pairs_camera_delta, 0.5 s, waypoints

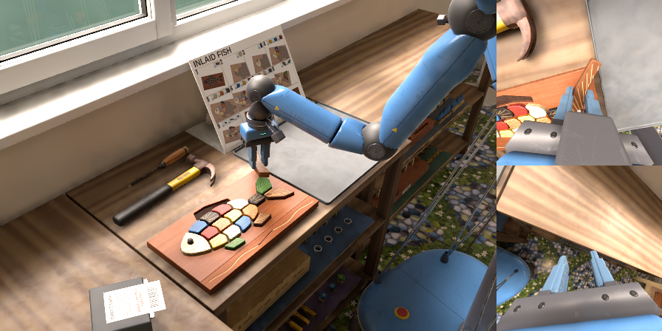R 659 -364 1653, -20 44 87, 17 -86 48, 42. L 28 -11 1370, -1 81 59, 93 -21 30, 25. Base. Camera 876, 1 -81 -59

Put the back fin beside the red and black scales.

R: position x=+0 y=+0 z=+0 | L: position x=-81 y=+48 z=-67 rotation rx=-0.8 ry=+31.5 rz=+23.6 grip=-5 | base forward=+0 left=+0 turn_left=+0.0
